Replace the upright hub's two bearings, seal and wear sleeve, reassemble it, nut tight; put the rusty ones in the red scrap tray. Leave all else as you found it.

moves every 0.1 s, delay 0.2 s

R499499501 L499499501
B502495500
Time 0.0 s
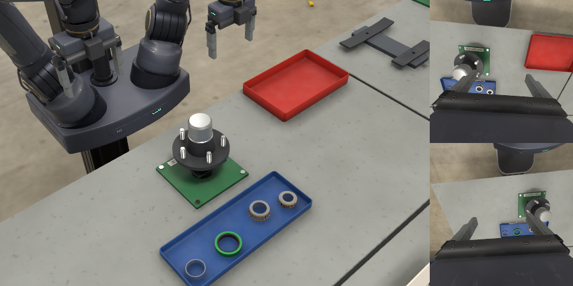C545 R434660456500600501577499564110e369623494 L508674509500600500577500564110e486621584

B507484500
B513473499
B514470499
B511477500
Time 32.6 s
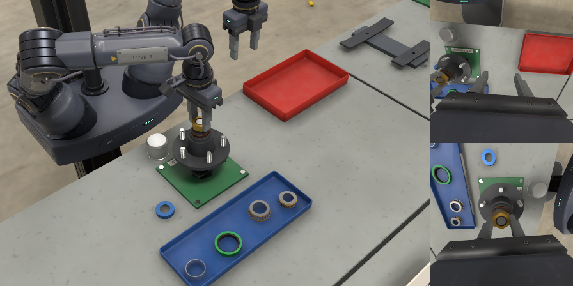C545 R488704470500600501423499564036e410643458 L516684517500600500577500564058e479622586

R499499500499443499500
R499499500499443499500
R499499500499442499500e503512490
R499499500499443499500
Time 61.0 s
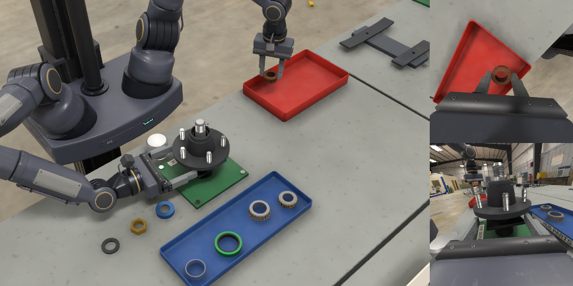C545 R480729466586500550550501414101e369680428 L540731552500600500405500532045e483623573

R515499510500500500460 L499518500500501500510
R508499506500500500460 L499510500
R502499502500500500460
hold
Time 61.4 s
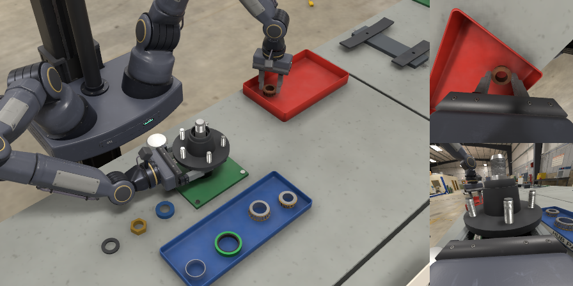C545 R489730472586500550550500414101e376685426 L540743552500600500406500534045e490626564

R499499501500500500460
R498499503500500500490
R498499503500500500490
R498499503500500500490
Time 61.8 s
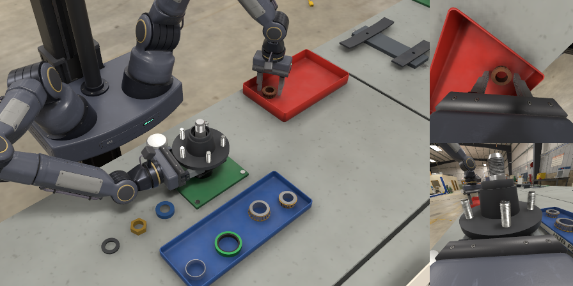C545 R490729472587500550550500413078e377685426 L540744552500600500406500534055e490626564

hold
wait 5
L498499500
hold
hold
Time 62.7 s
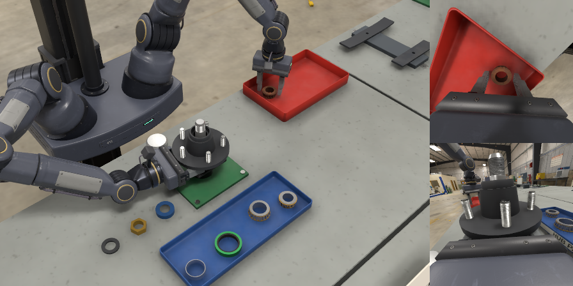C545 R490729472587500550550500413078e376685426 L540744552500600500406500534055e490626564

hold
R498493503
R498486503 L499497501
R498475503500499499500 L499484500
R499463503 L497470498499500500500
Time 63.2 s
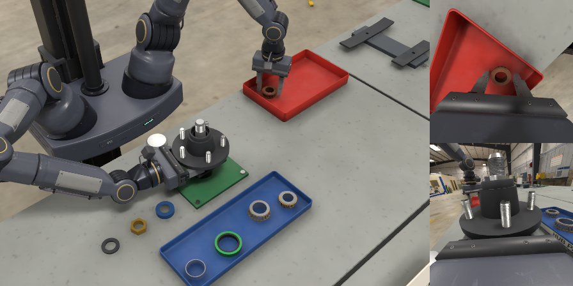C545 R490729472587501549549501413078e376685426 L540744552500600500406500534055e490626564

R499450503501499496500 L490462490496500501500
R499444502 L483461480493500502504
R499444502 L476471469490500503500
R498446501 L470482461487500505500
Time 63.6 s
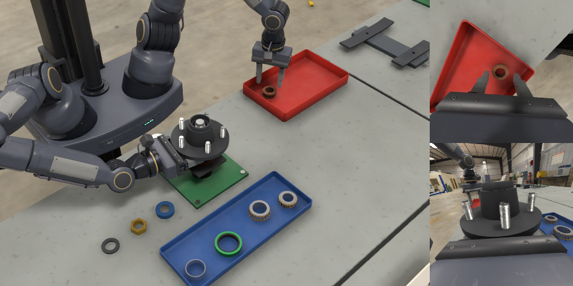C545 R490718472587502549549501413078e374674429 L538733549499600497406500534055e483623573

R491452495 L468488458486500505500
R480460489 L467490457486500505500
R466476481501500498500 L466490457486500505500
R456490476 L466490456485500505500
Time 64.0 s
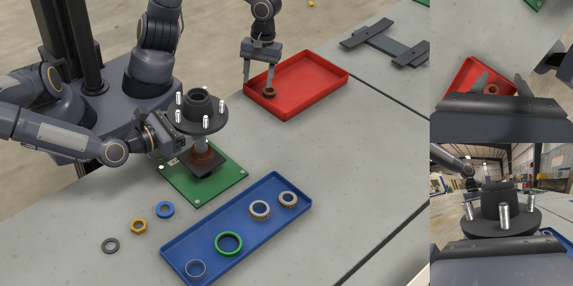C545 R488697471586502550550500414078e369657438 L527723533493598480406500534059e478621584

R453498473 L467490457486500505500
R454499473 L467490457486500505500
R455499473e475499511 L468491458486500505500
R455501474e478501509 L470492459486500505500
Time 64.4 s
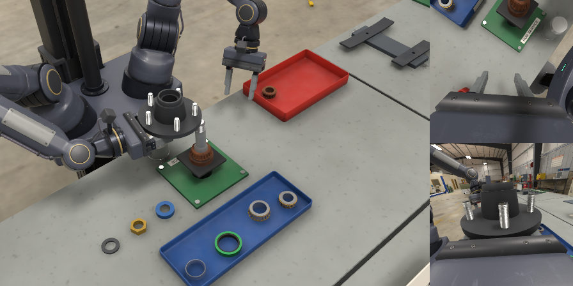C545 R470693461586502550550500414077e356648447 L512719514485590460406500534059e477621586

R455505474 L472495458489500504500
R456509474 L476499458492500502500
R457515474 L479503458494500501500
R459518476 L483507460
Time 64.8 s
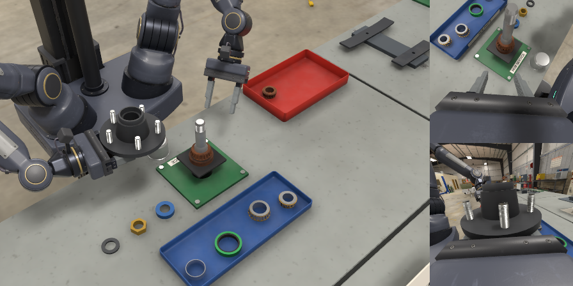C545 R450696449586501551551500414077e346647452 L498716495479580444406500534059e478621581

R459522477 L485511461498500501500
R460524477 L487512464
R461524478 L491514475
R462522479 L495516487
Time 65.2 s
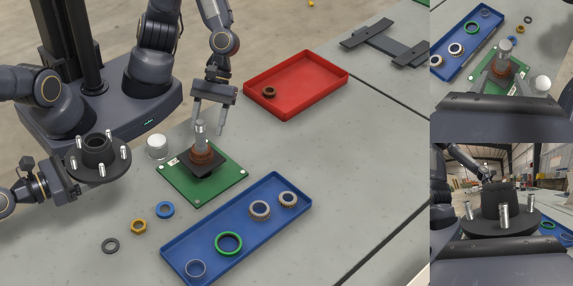C545 R431706438586501551551500414077e340652451 L490719476478577440406500534059e479621565

R469518483e488525491 L499516496
R478512489 L500515500
R489504496 L500509501
hold
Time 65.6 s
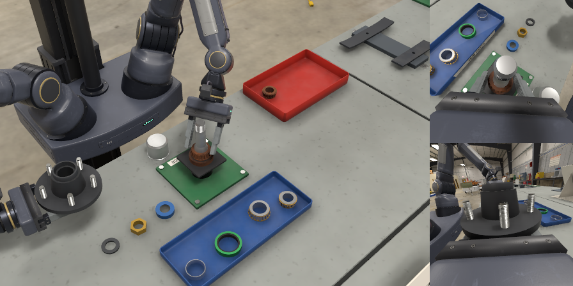C545 R415717428586501551551500414077e335661448 L487726468478577440406500534059e481624555

hold
R501494502 L501500502500500500460
L501500502500499500460
L501500502500499500460
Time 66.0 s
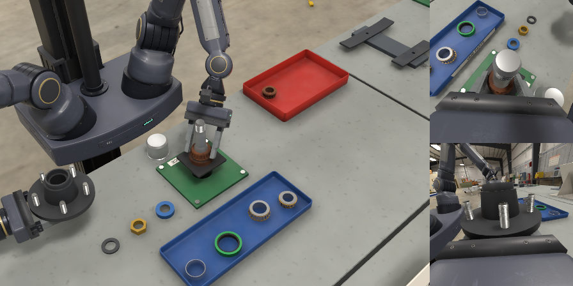C545 R412720427586502550550500414077e334664447 L487728468478576439406500534059e483625553

L500500502
R500494502502500498500 L500500502500500500460
L500500502500500500490
L500500502500500500490
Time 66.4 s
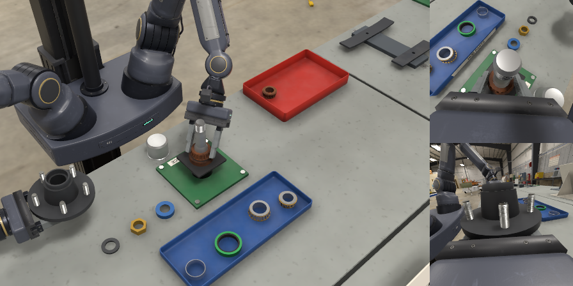C545 R412720427587501550550500413077e334664447 L487728468478576439406500534055e483625554

L500500502500500500490
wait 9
R501494502
R501493503
hold
hold
hold
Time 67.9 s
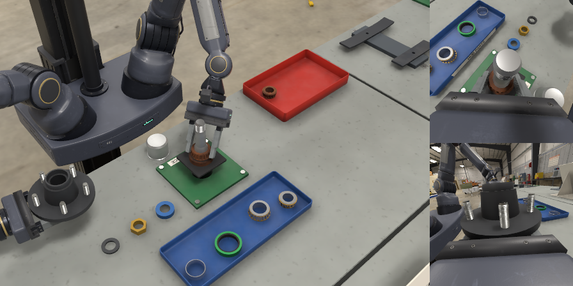C545 R412720427587501550550501413077e334664447 L487728468478576439406500534054e483625554

L500499502500504500500e497500494
L500498502500507500500e498501493
L500497502500510500500
L499496502500511500500
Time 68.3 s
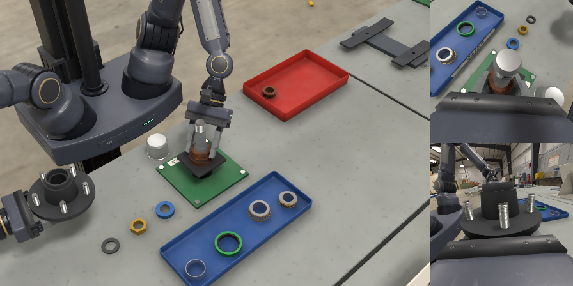C545 R412720427587501550550501413077e334664447 L487728468477576440407500536054e482625553

L499495502500510500500
L500494502500509500500
L500495502499506500500
hold
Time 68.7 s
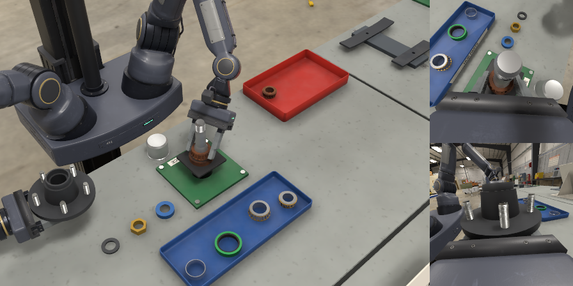C545 R412720427587501550550501413077e334664447 L487727468468577444413500549054e483626551

hold
hold
hold
L500490502
L500482502
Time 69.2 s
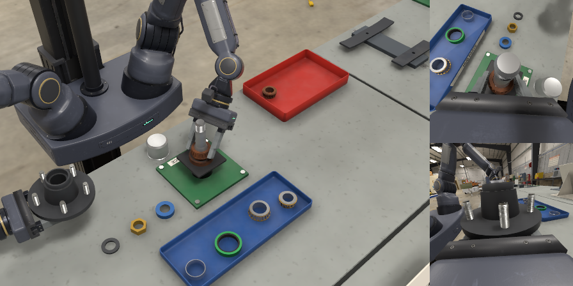C545 R412720427587501550550501413077e334664447 L487727468466577445415500552054e483626551

L500478502
L500476502
L500465502
L500454502
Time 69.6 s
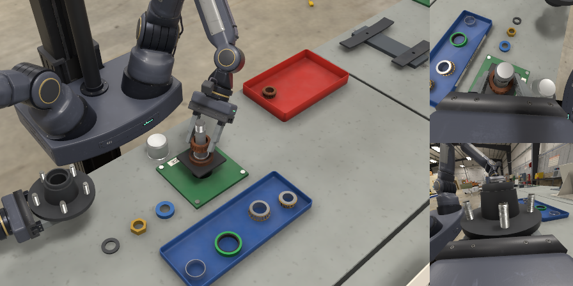C545 R412720427587501550550501413077e334664447 L487720468467577445415500552054e481624554

L500449502
L503449505500499500500
L514463517500496500500
L526480530500493500500
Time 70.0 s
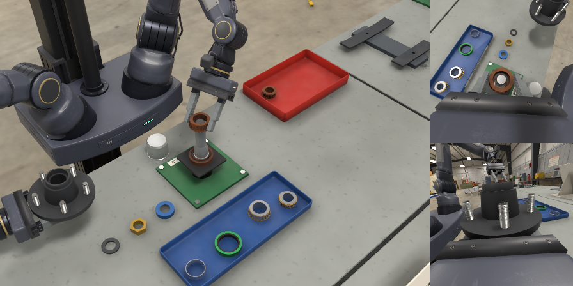C545 R412720427587501550550501413077e334664447 L487700468467577445414500552054e477621563

L533495537499490500500
L535505539500489500500
L535509541500490500500
L536509541500490500500
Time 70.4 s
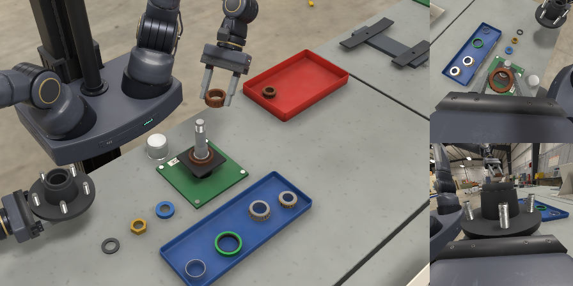C545 R412720427587501550550501413077e334664447 L499693481474576441409500541054e476620577

L536508541500489500500
L536508541500489500500
L536508541500489500500
L537508542500489500500
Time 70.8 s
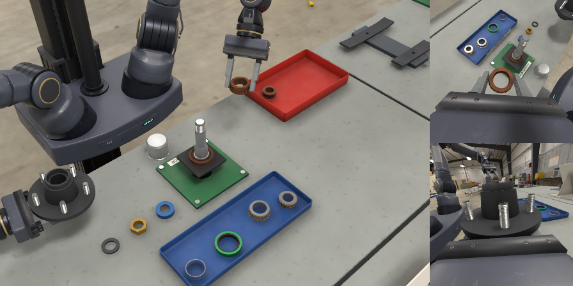C545 R412720427587501550550501413077e334664447 L515698498483576438403500526054e477622588

L537509542500489500500
L536509541500489500500
L536510540500489500500
L535513539500489500500
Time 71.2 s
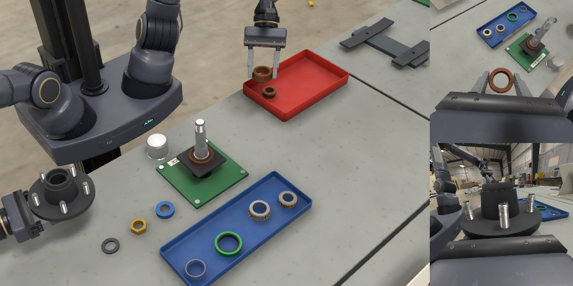C545 R412720427587501550550501413077e334664447 L531702516494576436400500509054e476622593

L533520538500488500500
L531528535500487499500
L524537527500487499500e522504466
L518545521500486500500
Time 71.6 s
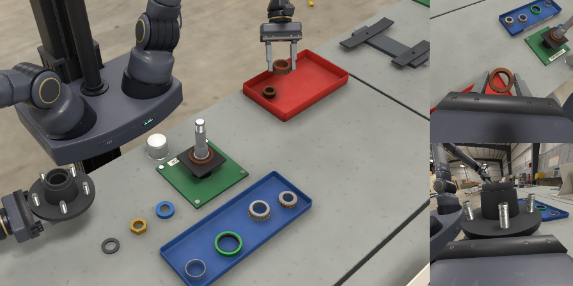C545 R412720427587501550550501413077e334664447 L546709532505576435400500491054e479622587

L512549513500487500500
L506550509500489500500
L502541505500492500500
L500531503500495500500
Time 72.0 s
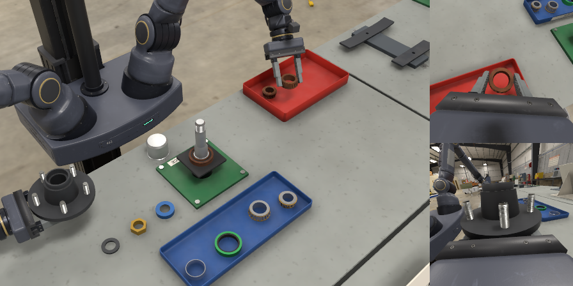C545 R412720427587501550550501413077e334664447 L554730539518576438404500472054e490625573

L499522501500498500500
L499518501500499500510
L500510501
L500502501
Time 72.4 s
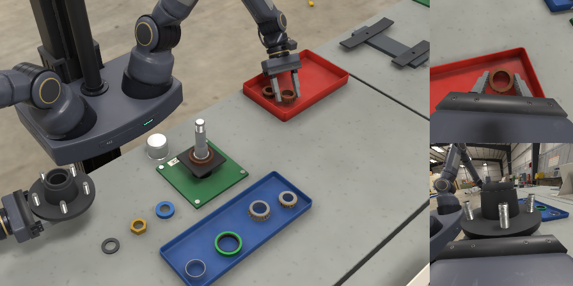C545 R412720427587501550550501413077e334664447 L554743540522576439406500466054e500631567

hold
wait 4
L501500502
hold
hold
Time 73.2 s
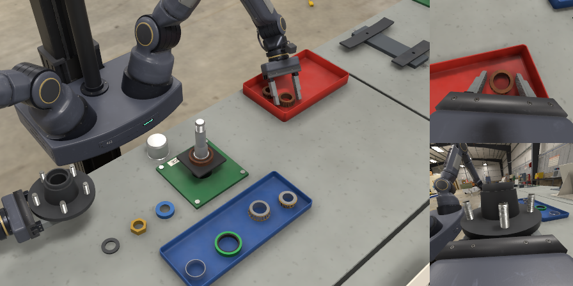C545 R412720427587501550550501413077e334664447 L554745540522577440406500466064e502633566

hold
L500483502
L498466501
L491457495500503500500
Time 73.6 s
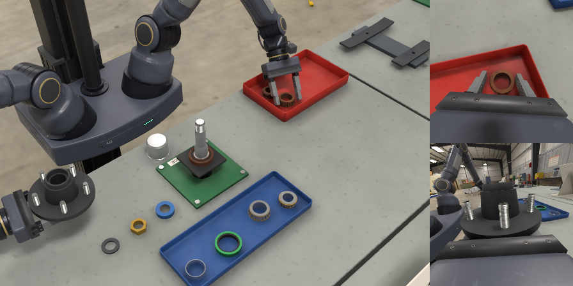C545 R412720427587501550550501413077e334664447 L554744540522577440406500466064e502633566

L483457487500506500512
L473466478500509500500
L463478471500512500500
L458486467500514500500
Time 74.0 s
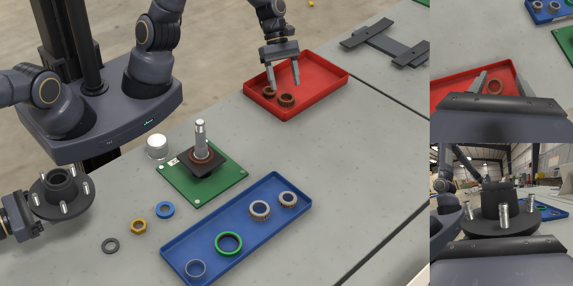C545 R412720427587501550550501413077e334664447 L549726536519576438404500471064e487624576

L458490467500514500500
L458492468500514501500
L457492468499514501500
L456491466499515500500
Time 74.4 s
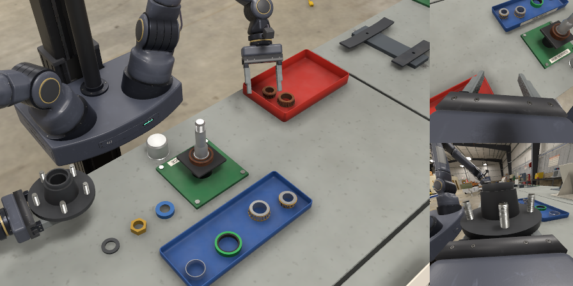C545 R412720427587501550550501413077e334664447 L530721521506577436400501491076e478622587

L457491467500515500500
L457491467500514500500
L458492467499513501500
L461496464499512501500
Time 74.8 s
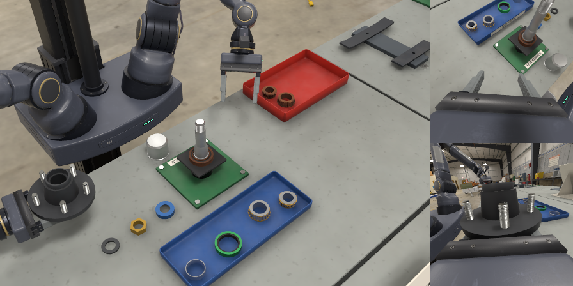C545 R412720427587501550550501413077e334664447 L511717506492577437401500513076e477622589

L467500462500509500500e499496464
L473505460500506500500
L480509460499503500500
L486513461
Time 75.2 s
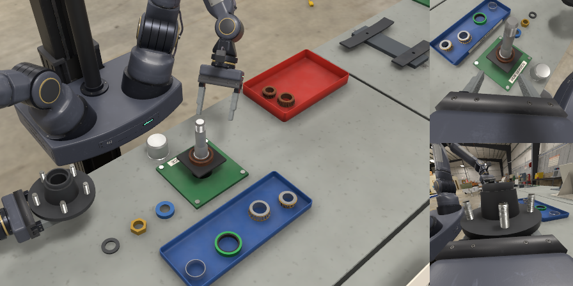C545 R412720427587501550550501413077e334664447 L495717489482577439404500529076e477621579

L488515463
L492516473
L496517486
L500517495499500500500
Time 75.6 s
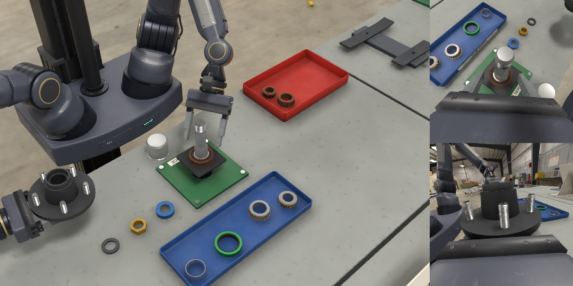C545 R412720427587501550550501413077e334664447 L488723471481577439405500531076e477622560

L501516500
L501509501
hold
hold
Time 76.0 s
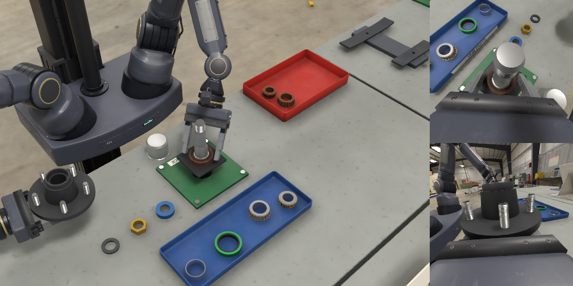C545 R412720427587501550550501413077e334664447 L488730468480577439405500531076e481625552

L500499502500500500460
L500499502500500500460
L500499502500500500460
hold
L500499501500500500460
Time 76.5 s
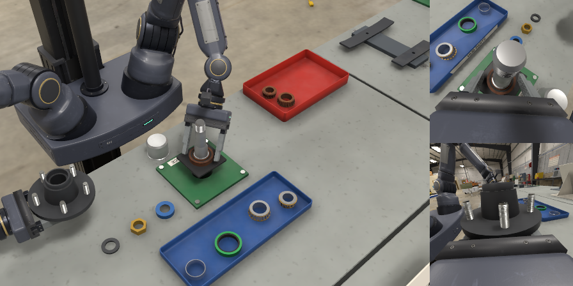C545 R412720427587501550550501413077e334664447 L487731468481577439405500531074e481625551

L500499501499500500490
L500499502499500500490
L500500502500500500490
hold
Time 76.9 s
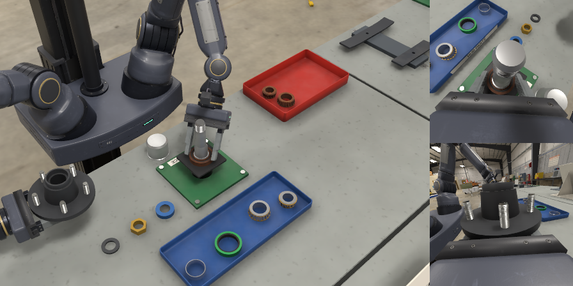C545 R412720427587501550550501413077e334664447 L487730468480576439405500531062e481625551

hold
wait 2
L500492502
L500484502
L500476501
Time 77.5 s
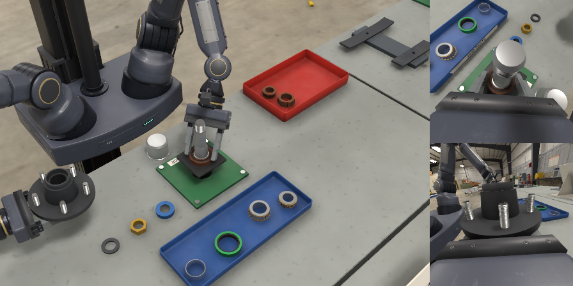C545 R412720427587501550550501413077e334664447 L487731468481577439405500531062e481625551

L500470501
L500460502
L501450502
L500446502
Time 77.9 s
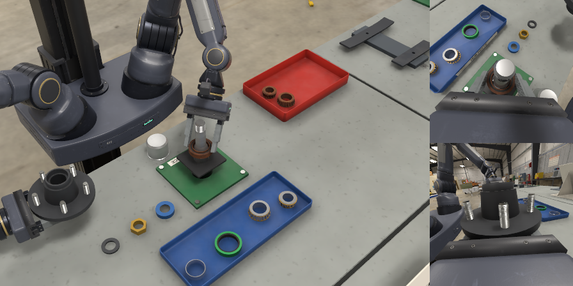C545 R412720427587501550550501413077e334664447 L487721468481577439405500531062e476622557

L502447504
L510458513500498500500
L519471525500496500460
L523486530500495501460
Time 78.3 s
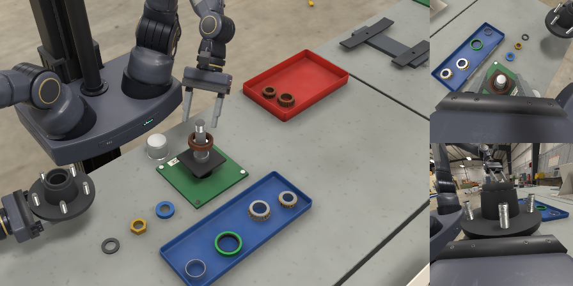C545 R412720427587501550550501413077e334664447 L488699469481577439405500531059e471619569

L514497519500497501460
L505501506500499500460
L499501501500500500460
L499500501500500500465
